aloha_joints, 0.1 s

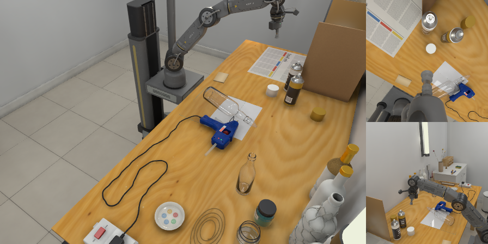R joints -29 31 -26 45 15 95 137, 596 164 330, 20 6 -98, 79 -60 12, 40. Torso joints 294. Base. Camera 864 -1177 902, -39 62 -67, 85 53 0
[-0.514, 0.539, -0.457, 0.780, 0.265, 1.652, 2.397, 1.00, 0.294, 0.000, 0.000, 0.000]

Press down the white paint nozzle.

[-0.504, 0.581, -0.427, 0.773, 0.273, 1.545, 2.278, 1.00, 0.294, 0.000, 0.000, 0.000]
